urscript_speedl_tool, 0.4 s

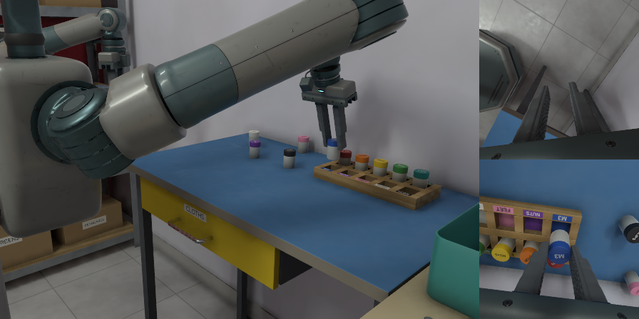R 244 281 1034, 23 95 20, -66 0 75, 32. L -385 248 1345, 0 100 0, 16 0 99, 30. Base. Camera 1155, 0 30 95, 100 -1 0

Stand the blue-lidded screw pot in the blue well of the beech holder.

speedl(in_tool([0.007, 0.000, 0.021, 0.00, 0.00, 0.00]), a=5) # right
rq_move(198) # right
speedl(in_tool([0.000, 0.000, 0.000, 0.00, 0.00, 0.00]), a=5) # left
rq_move(195) # left
set_base([0.000, 0.000, 0.000])
